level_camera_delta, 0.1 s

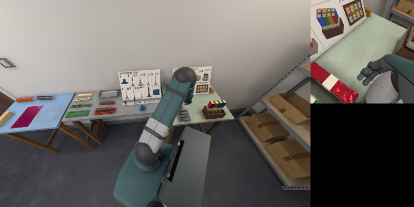R 267 770 643, -38 88 29, 92 33 22, 48, tips 15 16 125, 24 78 125, 6 78 125. Base. Head -64 50. Camera 855, 0 77 64, 100 0 0

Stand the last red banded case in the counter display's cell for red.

R497508500500499500501t500500500 B500500500
